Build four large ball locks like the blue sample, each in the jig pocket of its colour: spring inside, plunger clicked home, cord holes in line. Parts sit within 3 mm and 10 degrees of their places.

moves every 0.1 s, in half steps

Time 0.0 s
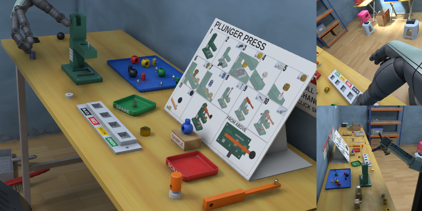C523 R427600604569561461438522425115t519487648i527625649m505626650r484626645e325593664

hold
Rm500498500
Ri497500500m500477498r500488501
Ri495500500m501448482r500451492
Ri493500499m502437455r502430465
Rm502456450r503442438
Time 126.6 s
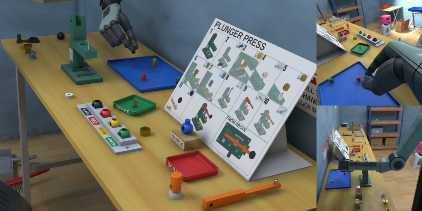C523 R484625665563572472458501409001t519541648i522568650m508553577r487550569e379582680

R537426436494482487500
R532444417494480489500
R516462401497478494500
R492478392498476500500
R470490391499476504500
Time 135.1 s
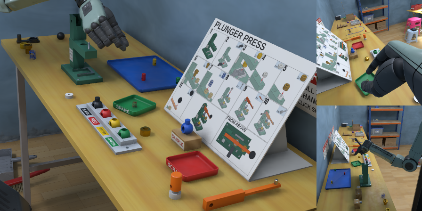C523 R480610618569572488484500401010t519536649i521577650m508552590r487548579e357591660

R539514600502532500500
R531530601503530504500
R522546598501526506500
R513558591503520508500
R504566584505518509500
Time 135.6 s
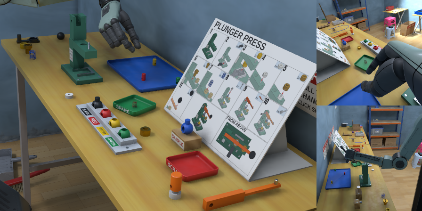C523 R485621644561574472459500409010t519536649i521577650m508552590r487548579e375585670

R499568575506516511500
R499562563508514511500
R499546547508512511500
R500526526507510509500
R499510510505506507500
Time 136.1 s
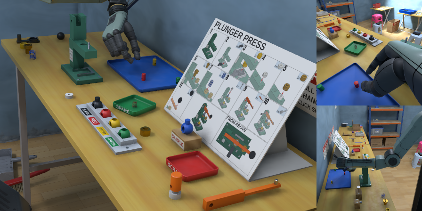C523 R485634657551580469448500414010t519536649i521577650m508552590r487548579e387579678

hold
hold
hold
hold
R506506497
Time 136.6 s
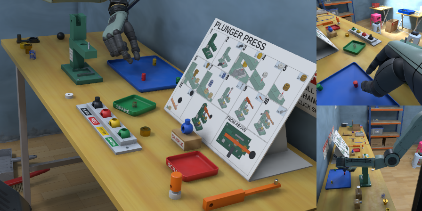C523 R485634657550581469448500415010t519536649i521577650m508552590r487548579e388578678

R513512492
R522522487
R530532482
R534534481
R528534484
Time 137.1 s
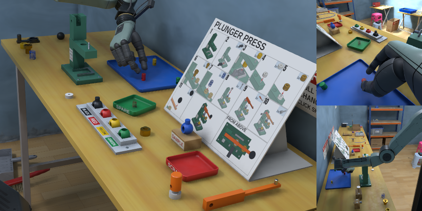C523 R492641653550581469448500415010t519536649i521577650m508552590r487548579e396573678

R515528490
R503520495
hold
R500502500
hold
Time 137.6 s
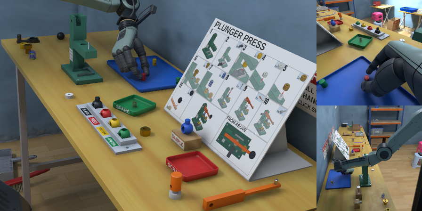C523 R493645652550581469448500415010t519536649i521577650m508552590r487548579e400569678

hold
Ri500497500
Rt500504500i501494500
Ri501494500
Rt500504500i501494500
Rt500504500
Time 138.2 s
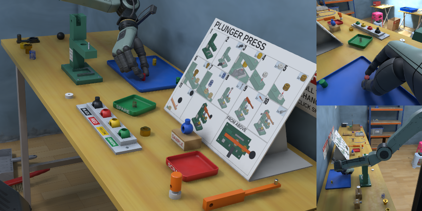C523 R493645652550581469448500415003t520539649i522570651m508552590r487548579e400569678

Rt500499500i500498500
Rt500503499i500495498m500500499
Rt501507498i501492497m500500496r500500497
Rt501511497i502490497r500500496
Ri501492497m500500496
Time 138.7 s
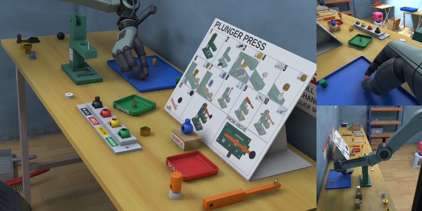C523 R493645652550581469448500415001t519540648i522568650m508552587r487548577e400569678

R500498500i501491497m500500496r500500497
R500488500m500500496r500500497
R500476500m500500496r500500497
R498456500497502494500m500500496r500501497
R493438497495502491500m500500496r500501497
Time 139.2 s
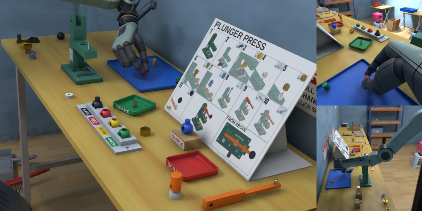C523 R493640652551580469448500415001t519540648i522568650m508553580r487549572e397572678

R488428488495502491500
R483424478495502491500m500501497r500501497
R472428462493504491500
R463436441495504495500
R455452424497502496500r500502499
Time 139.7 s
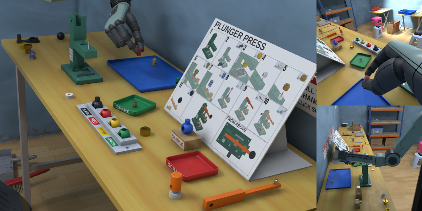C523 R487620643556575464446500416002t519540648i522568650m508554576r487550568e385580673

R451468414497502496500
R450482408495500497500
R452492406
R452504408495498497500
R452512408495498495500
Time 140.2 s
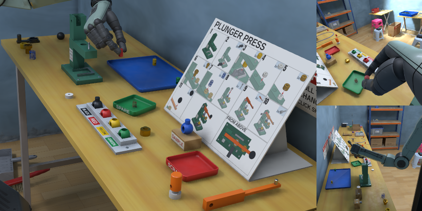C523 R474616618558573463447500415002t519540648i522568650m508554576r487552568e369588663

R450520408495500495500
R451526410495500495500
R453532412495500493500
R457536411495500493500
R466536416
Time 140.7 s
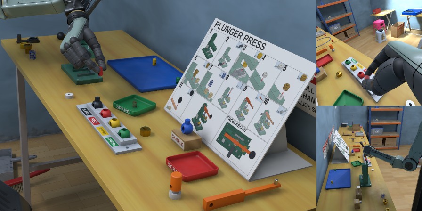C523 R463622596562569462447500415002t519540648i522568650m508554576r487552568e355591658

R475530427498500498500
R484520444
R491512463
R497506480
hold
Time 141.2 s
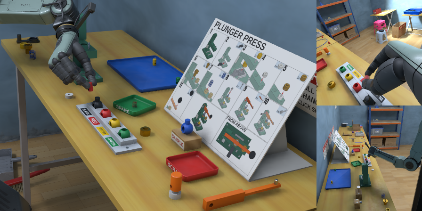C523 R458627580563567461448500415002t519540648i522568650m508554576r487552568e353592656

hold
hold
R507504495
R519510489
R533516479
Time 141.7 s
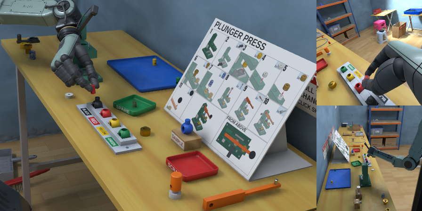C523 R461629578563567461448500415002t519540648i522568650m508554576r487552568e356591655

R542522472
R542528472
R535532479
R520528487
R505520495
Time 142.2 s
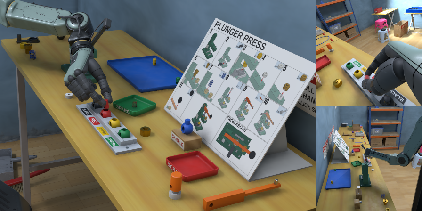C523 R470637572563567461448500415002t519540648i522568650m508554576r487552568e367588651

R496512503
R494504503
R500500500505500509500
R506498497513500518500
R510498497515500522500t502510497
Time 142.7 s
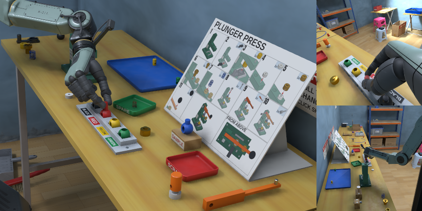C523 R469638572557574465448500415002t519540648i522568650m508554576r487552568e369587650

R508504497513500522500
R504508497508500515500
R500510498
R498510500
R500508500
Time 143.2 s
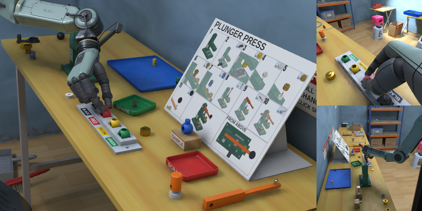C523 R470640572550581469448500415001t520541648i522568650m508554576r487552568e375585648

hold
R500506500
hold
hold
Rt501507498i501493498
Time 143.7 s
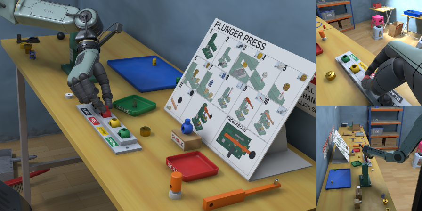C523 R470640572550581469448500415001t520541648i522568650m508554576r487552568e375585647

Rt500502499i500498499
Rt500499500i500501500
hold
Ri500501500
Rt500499500i500501500
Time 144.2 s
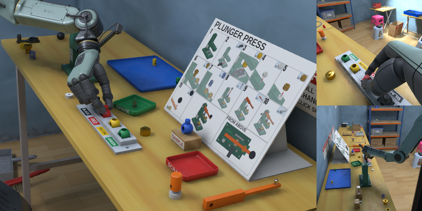C523 R470641572550581469448500415004t520539648i522570650m508554576r487552568e375585647

Rt500497500i500503500
Rt500495500i499505500
hold
Rm500500502r500499502
Rt500501500i500502500m500499506r500498506
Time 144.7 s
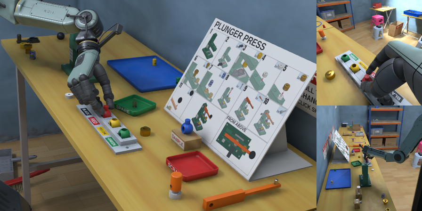C523 R470641572550581469448500415011t520534648i521575650m508553577r487551569e375585647

Rt499502500m500499505r500497508
R500498502i500501500m500499508r500498508
R500492502m500500506r500499506
R500482502m500500506
R503474504
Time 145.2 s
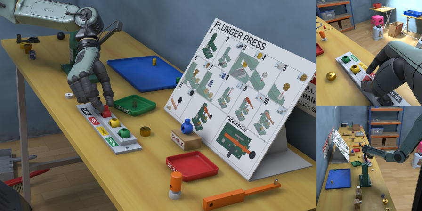C523 R470638572550581469448500415009t519536648i521576650m508552588r487548579e374585648

R505470509m500500502r500500501
R511480519
R514496524
R511510519
R505518509
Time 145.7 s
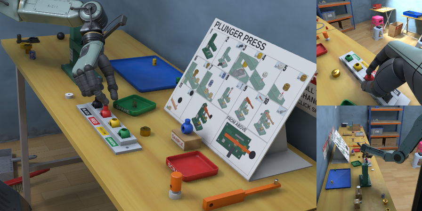C523 R473636576550581469447500415009t519536648i521576650m508552589r487548580e376585649

R500522502
R498530500
R500536500
R502540502i498503501
R503540504
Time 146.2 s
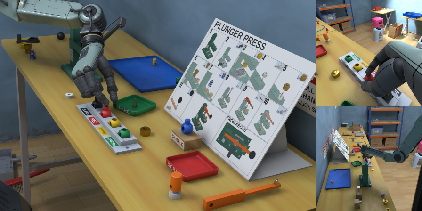C523 R472637576551579466447498415008t519536648i522574649m508552589r487548580e376584649

Ri497505501
Ri497505502
Ri496506502
R502538502
R502528502i496507502
R502516502
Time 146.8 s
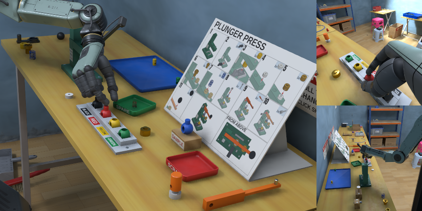C523 R473637576551579466447498415009t519536648i521575650m508552589r487548580e376584649

R500494500506498501500
R498472500504494497500i497505501
R498458500498484488500
R496458503493474483500i500497499
R495460505493468483500
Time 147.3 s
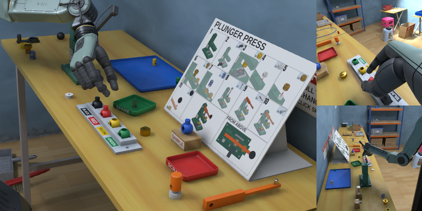C523 R473628577561575474460500408011t519536648i520579651m508552589r487548580e368588651

R499462506494468485500i501497499
R501466506496466486500i500498499
R503468510498464488500
R504468512499464490500
R504468516499464492500
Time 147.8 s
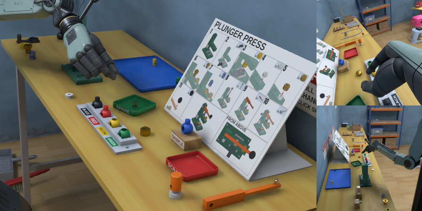C523 R474618581573568495493500400009t519536648i521576650m508552589r487548580e355591653

R507472517499464494500
R509474519499464496500
R509476523500464498500
R512478527500462498500
R512480531500462498500
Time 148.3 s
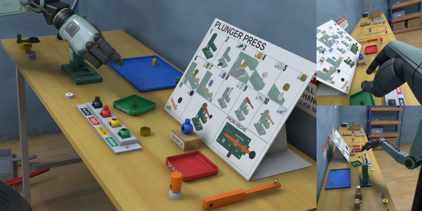C523 R477611588573566520527499404009t519536648i521576650m508552589r487548580e353591652

R515482534500462500500
R518486538500462502500
R518490540500464502500
R519494546500464502500
R522498551500462502500
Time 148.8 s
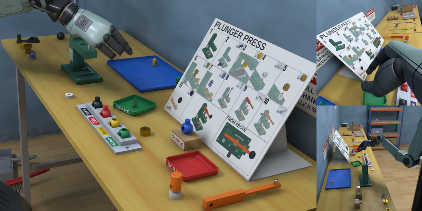C523 R481608601561567543558500419009t519536648i521576650m508552589r487548580e356590648

R524500555500462500500
R527506559500462500500
R530510564500462502500
R530514568500462502500
R531518572500464500500
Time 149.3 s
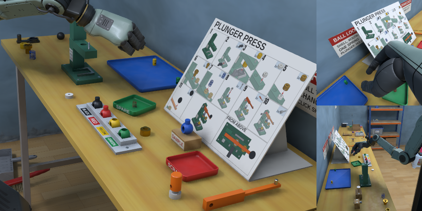C523 R488611619542567561583500444009t519536648i521576650m508552589r487548580e364588644

R532522578500464500500
R534526584500462502500
R537530586500464502500
R535534590498464500500
R535536592496464501500
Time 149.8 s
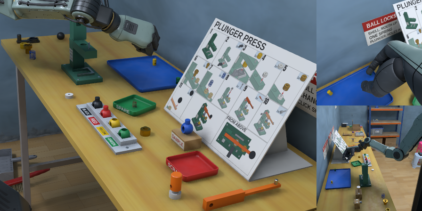C523 R496619643518568571597499476009t519536648i521576650m508552589r487548580e376583642

R534538596494464503500
R532538598490464501500
R530540599488466500500
R528540597486468500500
R523536590484472500500
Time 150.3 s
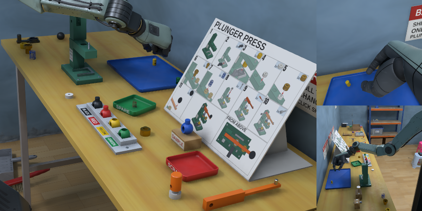C523 R504629669494575566600500509009t519536648i521576650m508552589r487548580e394574646

R517530576482476499500
R510522553486484498500
R505514532492492499500
R502506514496496499500
hold
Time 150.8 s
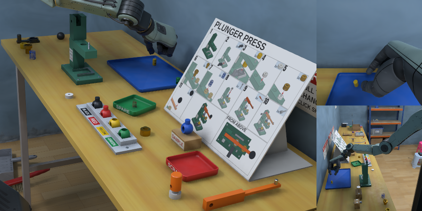C523 R505634679488581558598500520009t519536648i521576650m508552589r487548580e401569650

hold
hold
R499506506
R498512514502500502500
R496522525506500501500
R493530533506502501500
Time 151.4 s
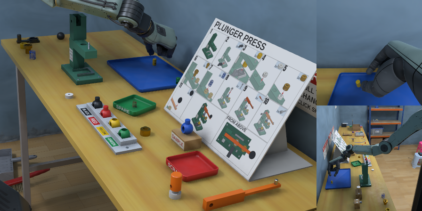C523 R505636682488579559598500520009t519536648i521576650m508552589r487548580e402569651

R493536533506502501500
R494536529506500501500
R497530519
R497522507
hold
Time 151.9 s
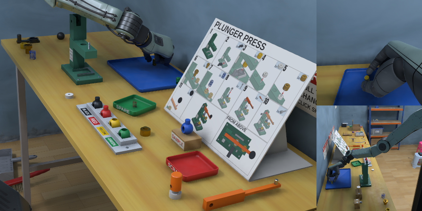C523 R503645689487577563598500520009t519536648i521576650m508552589r487548580e405566653

R500502500500500500500
R500500500
hold
Ri500499500
Rt500503500i500496500
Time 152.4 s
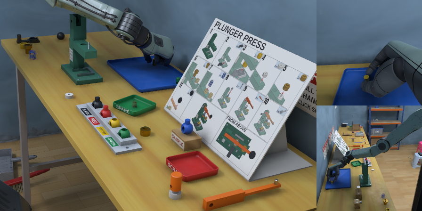C523 R504645689487577563598500520009t519536648i521576650m508552589r487548580e406566653

hold
Rt500504500i501496500
Rt500503500i501496500
Rt500503500i501496500
Rt500503500
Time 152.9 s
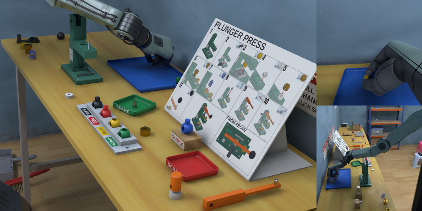C523 R504645689487577563598500520002t520540649i522570650m508552589r487548580e406566653

Rt500502499i500497499
Rt500506498i500494498m500500497r500500497
Rt501509497i501491496m500500496r500500496
Ri501492497m500500496
Rt501509498i501491498m500500496r500500497
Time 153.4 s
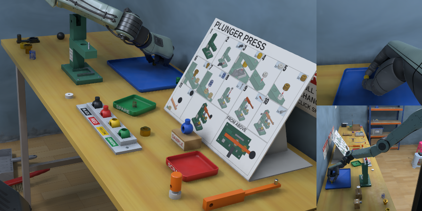C523 R503645689487577563598500520000t519541648i522569650m508552585r487549576e406566653

R500498500i501491498m500500496r500500497
R500490500m500500496r500500497
R500478498502502500500m500500496r500501497
R499462492508508501500m500500496r500501497
R494448487514512502500
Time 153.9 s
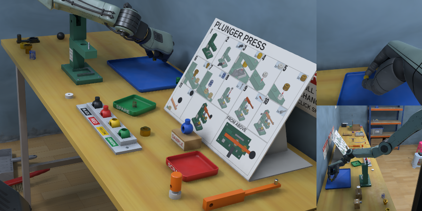C523 R504639687489574566599500516000t519541648i522569650m508553578r487550571e401569653

R488442475514518502500m500501497r500501497
R485440466514522502500
R480442456514522502500
R473444441512524500500r500501498
R469450428508528499500
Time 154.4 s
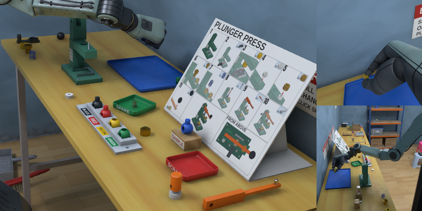C523 R499623675504566575600500494001t519541648i522569650m508554576r487551567e384581651

R466458418504530499500
R463466410500530500500
R460474405500530500500
R460482405500530502500
R460492405500532502500
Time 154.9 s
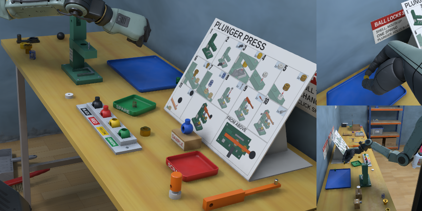C523 R490615653524566571595500468001t519541648i522569650m508554576r487551567e367588650

R462498402498534500500
R462502402498534500500
R462504402498534500500
R462508404500532500500
R464510404500532500500
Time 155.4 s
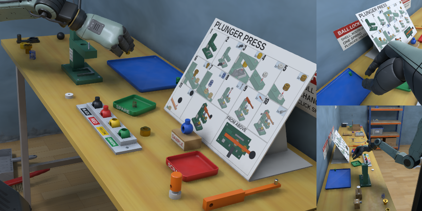C523 R480616623546566559579500438001t519541648i522569650m508554576r487551567e355591651

R464512402500534502500
R466514402498534502500
R468516402498532500500
R468516404500532500500
R470516403500532500500
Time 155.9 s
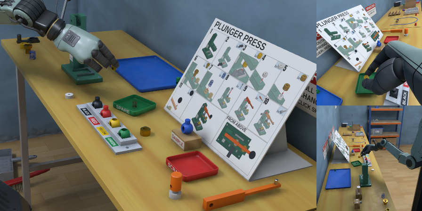C523 R471619596562566543556501417001t519541648i522569650m508554576r487551567e351592650

R470516401500530500500
R472514401500528498500
R474516401500528498500
R478516400499528496500
R478514402499526496500
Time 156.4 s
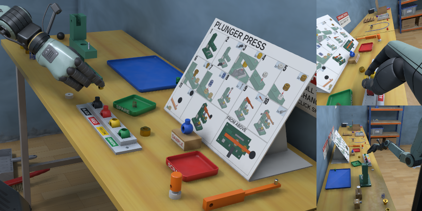C523 R465623568573564526534500406001t519541648i522569650m508554576r487551567e352591645

R481512414501522496500
R485510427499518496500
R490508447500512498500
R495504468500508500500
R498502486
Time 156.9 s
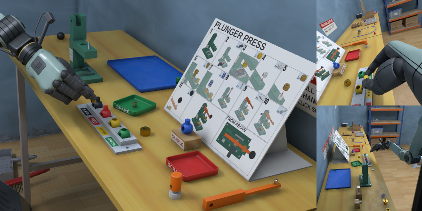C523 R462625553577562518522501403001t519541648i522569650m508554576r487551567e355589639

hold
hold
hold
R506504501
R515510504
R529516506
